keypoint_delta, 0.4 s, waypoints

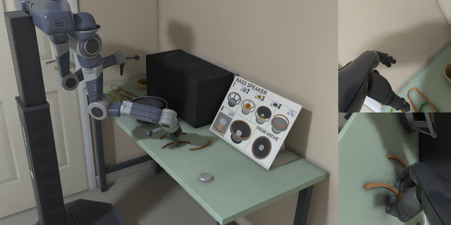R 29 931 1583, 38 92 9, -24 0 97, 9, tips 18 30 106, 18 64 108, 6 44 74, -10 40 66, -21 39 60. L -296 761 2213, -9 86 50, 16 51 -84, 94, tips 15 8 124, 24 -101 125, 6 -101 125, -10 -40 66, -22 -39 59. Base. Camera 930, 0 44 90, 100 0 0

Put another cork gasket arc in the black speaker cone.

R500500500498500507502500493t500505500i501494500m500500500r500500499l500500500 L500500500499498503501502496t500500500m500499500r500500499l501500499 B500500500
